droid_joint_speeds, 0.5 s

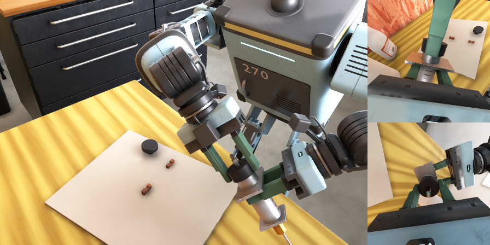R joints 121 -10 -66 42 -74 76 -156, 579 190 207, -5 70 -72, -46 62 64, 46. L joints -37 116 69 111 104 -34 151, 577 221 170, 57 -59 -57, -82 -44 -37, 38. Torso joints 412. Base. Camera 947 381 648, -58 -51 -63, -66 75 -1

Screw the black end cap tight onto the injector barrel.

[0.03, 0.00, -0.09, -0.01, 0.10, -0.05, 1.94, 0.65, 0.01, 0.00, 0.00, 0.00, -0.02, 0.00, 0.02, 0.74, 0.000, 0.000, 0.000, 0.000]
